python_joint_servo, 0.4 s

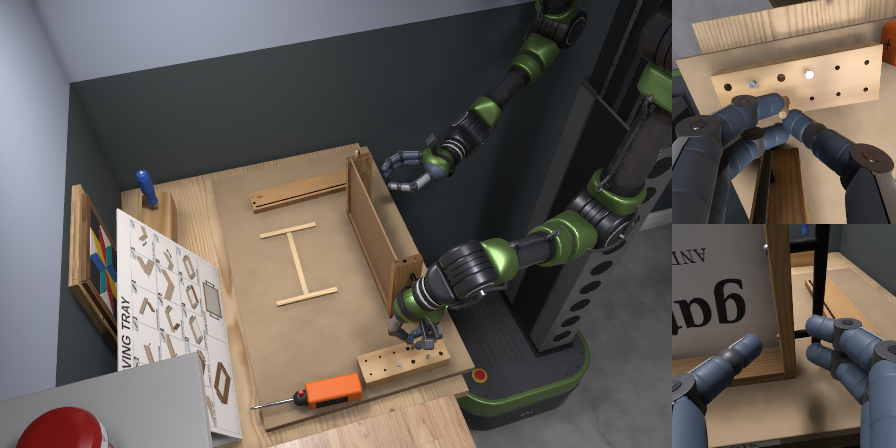R joints -26 -39 108 139 -15 -44, 391 -127 974, 97 -8 -21, -8 -100 1, 31, tips 0 -25 145, 12 24 146, -12 24 147. L joints 14 -2 112 19 -75 151, 499 292 977, 0 1 -100, 96 -27 0, 0, tips 0 8 144, 12 -9 147, -12 -3 144. Torso joints 752. Base. Camera 769 755 1951, -17 -62 -77, -96 29 -3
right.servo_j([-0.449, -0.688, 1.890, 2.417, -0.263, -0.763])
right.gripper.move(0.031)
right.move_thumb(0.000, -0.025, 0.145)
right.move_index(0.012, 0.024, 0.146)
right.move_middle(-0.012, 0.024, 0.147)
left.servo_j([0.247, -0.029, 1.950, 0.333, -1.306, 2.633])
left.gripper.move(0.000)
left.move_thumb(0.000, 0.008, 0.144)
left.move_index(0.012, -0.009, 0.147)
left.move_middle(-0.012, -0.003, 0.144)
torso.move(0.752)
base.move(0.000, 0.000, 0.000)

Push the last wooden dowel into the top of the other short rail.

right.gripper.move(0.032)
right.move_index(0.012, 0.024, 0.147)
left.servo_j([0.245, -0.023, 1.963, 0.328, -1.339, 2.643])
left.move_thumb(0.000, 0.002, 0.142)
left.move_index(0.012, 0.000, 0.143)
left.move_middle(-0.012, -0.001, 0.143)
